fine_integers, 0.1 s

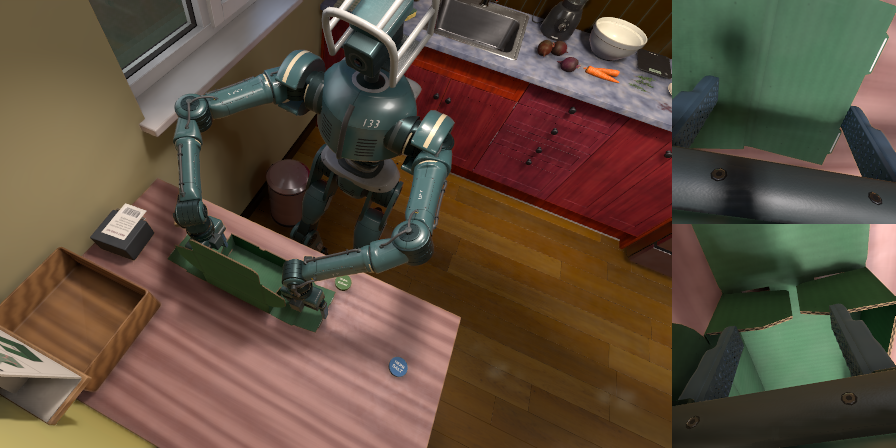R 540 -172 82, -1 12 -99, -99 -14 -1, 71. L 510 139 27, -2 21 -98, -11 97 22, 100. Base. Camera 798 298 1047, -49 -20 -85, -52 85 9
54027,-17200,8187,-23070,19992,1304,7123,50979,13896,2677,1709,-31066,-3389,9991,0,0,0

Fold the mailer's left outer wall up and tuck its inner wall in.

53725,-17604,6325,-23295,20344,1769,7042,51181,13222,2274,1599,-30241,-7215,8797,1,6,-2
